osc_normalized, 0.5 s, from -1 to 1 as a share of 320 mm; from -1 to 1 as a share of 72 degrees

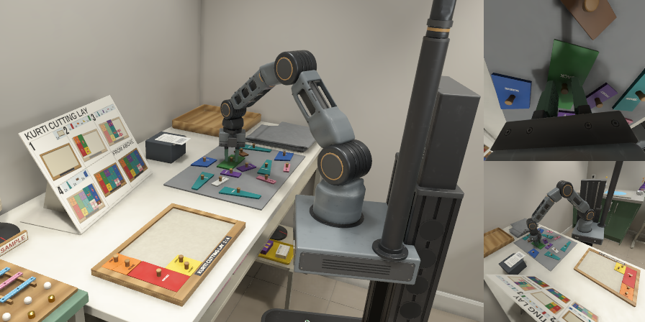R 416 -347 30, 0 0 -100, -99 -13 0, 25. Base. Camera 255 1140 651, 7 -92 -39, -99 -10 5

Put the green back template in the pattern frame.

[0.000, 0.000, -0.002, 0.000, 0.000, 0.000, 0.99, 0.000, 0.000, 0.000]
